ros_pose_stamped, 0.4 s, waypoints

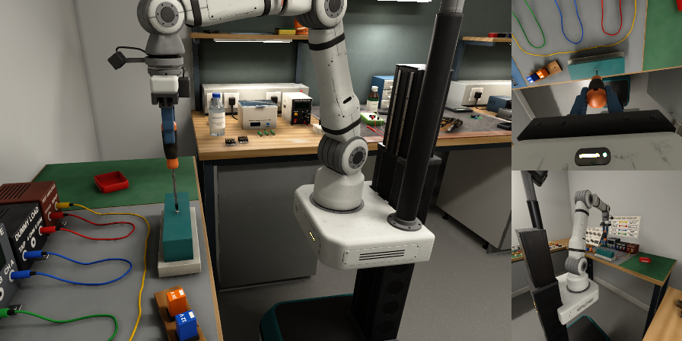R 529 185 268, 0 0 -100, -1 -100 0, 31. Base. Camera 478 882 481, -17 -90 -39, -98 17 2
pose: {position: {x: 0.5294, y: 0.1846, z: 0.2677}, orientation: {x: 1.000, y: -0.007, z: 0.002, w: 0.001}}
gripper: {position: 0.0308}
base: {forward: 0.0000, left: 0.0000, turn_left: 0.000}

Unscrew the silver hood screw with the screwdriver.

pose: {position: {x: 0.5285, y: 0.1830, z: 0.2679}, orientation: {x: 0.877, y: -0.481, z: 0.001, w: -0.001}}
gripper: {position: 0.0211}
